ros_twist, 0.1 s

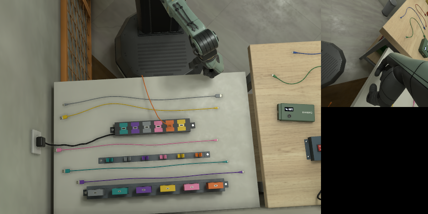R 376 126 902, 11 -44 -89, 4 90 -44, 15, tips 22 33 129, 23 80 131, 8 53 90, -14 48 79. Base. Camera 797 -62 2269, -20 2 -98, 6 100 0

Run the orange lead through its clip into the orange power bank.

twist: {linear: {x: -0.136, y: 0.015, z: -0.128}, angular: {x: -0.69, y: 0.00, z: -0.09}}
gripper: {position: 0.014}
thumb: {thumb_x: 0.000, thumb_y: 0.000, thumb_z: 0.000}
index: {index_x: 0.000, index_y: 0.000, index_z: 0.000}
middle: {middle_x: 0.000, middle_y: 0.000, middle_z: 0.000}
ring: {ring_x: 0.000, ring_y: 0.000, ring_z: 0.000}
cmd_vel: {linear: {x: 0.000, y: 0.000}, angular: {z: 0.00}}
